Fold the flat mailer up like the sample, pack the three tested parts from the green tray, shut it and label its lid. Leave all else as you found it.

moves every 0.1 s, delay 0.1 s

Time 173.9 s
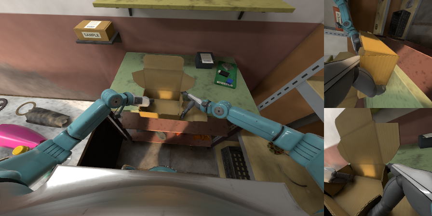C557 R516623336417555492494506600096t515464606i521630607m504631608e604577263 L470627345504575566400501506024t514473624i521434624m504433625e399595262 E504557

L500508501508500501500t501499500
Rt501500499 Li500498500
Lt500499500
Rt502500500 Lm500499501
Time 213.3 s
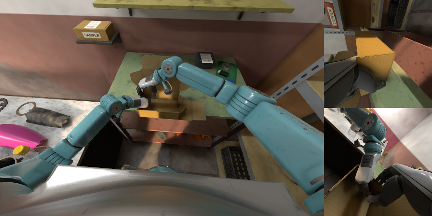C557 R475609344494600506401493516040t515521625i520580626m504572626e558563297 L466626346496571571400495499004t519463624i520445624m505444624e402598258 E504557

R504501501499498493500t500503499i501498499
R508493501499498495500t501515496i500490498m500493498
R521488498496497497500t502528491i500480496m500490497 Lt500466482
R533487493493496499500t504534487i499476494m500488496
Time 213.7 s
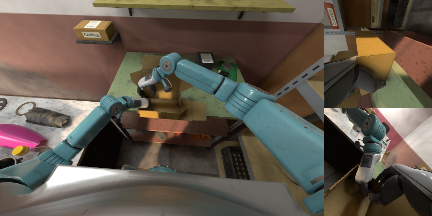C557 R477607343499600504401498513024t516531623i521573625m504566624e560561298 L467626345496569572400496499003t520463624i524446624m505444624e402598257 E504557

R536495483490496500500t502522491i500484495m500493497
R532504474490497500500t498478507i501507503m500508503
R521514468493498500500
R510521469t498476507i500508503e521513488
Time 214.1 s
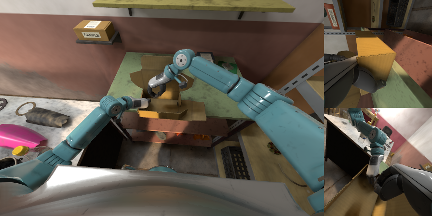C557 R490605336499600492400500509000t517549617i521561622m504560622e569563295 L467626345496568573400496499003t520463624i524446624m505444624e401598256 E504557

R502522477
R499519486499500500500
R498512490
R499504492
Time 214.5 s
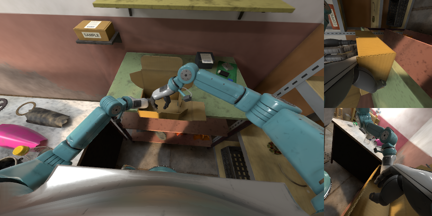C557 R492613326499599490400500508028t515525624i521568625m504568625e575568291 L467626346496568573400496498003t520463624i524446624m505444624e401598256 E504557

R499501495
hold
R500501500 Lt500465482i495519490
hold
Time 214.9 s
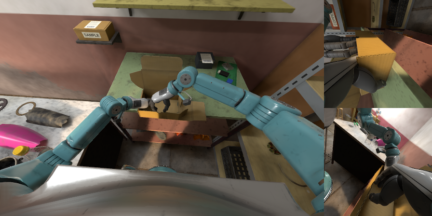C557 R492614323499599489400500508029t515525624i521568625m504568625e576569290 L467626346496568573400496498003t520463624i524446624m505444624e401598256 E504557

hold
hold
R500500500
R500500499
R500500498
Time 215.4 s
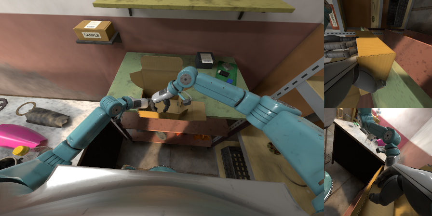C557 R492614323499599489400500508029t515525624i521568625m504568625e576569290 L467626345496568573400496499003t519463624i523445624m505444624e401598256 E504557

R500501497
R500501497i501501500
hold
R499500499i501500500
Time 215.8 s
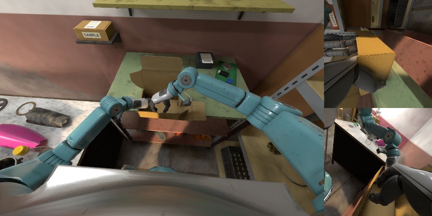C557 R492614322499599489400500508029t515525624i521569625m504568625e577569290 L467626345496568573400496499003t519463624i523445624m505444624e402598256 E504557

hold
hold
hold
R500500501 Lt500471486i497516492m500509495
R501500503 Lt500476490i497513495m500508497
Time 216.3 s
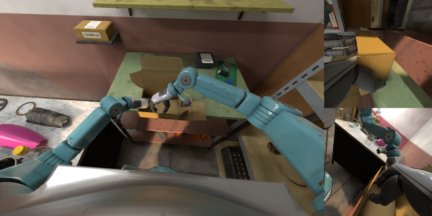C557 R491614322499599489400500508029t515525624i521568625m504568625e577569290 L467626345496568573400496499004t519463624i523445624m505444624e402598256 E504557

R503498507 Lt499479491i497510495m499506497
R507494511501500500500 Lt499482493i498509497m499506498
R518488516504501499500 Lt499484494i500507497m500505498
R529483519507501499500i499500500 Lt500485495
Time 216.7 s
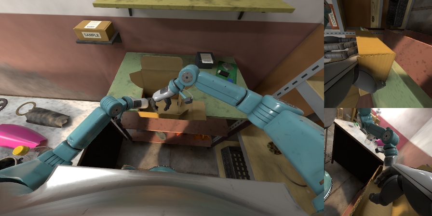C557 R494612325499600491400500508029t515525624i522568625m504568625e577568290 L467626345496568573400496498004t518464624i520445624m504444625e402598256 E504557

R537483521508501499500 Lt500486495i500506498
R541488521509501499500 Lt499486495m500504498
R543494521509500499500 Lt499487495
R540500520508500500500 Lt499487496
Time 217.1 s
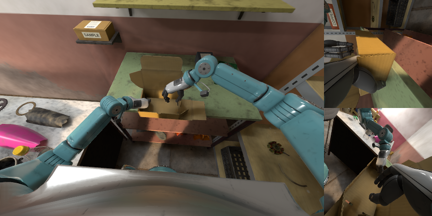C557 R512606335500600505400500510029t515525624i521569625m504568625e590563287 L467626345496568573400496498005t518464624i520444624m504443625e402598256 E504557

R528511516505500500500 Li500505498
R515521510503500499500e505504495
R506526505e500506497 Lt499487496
R502524502
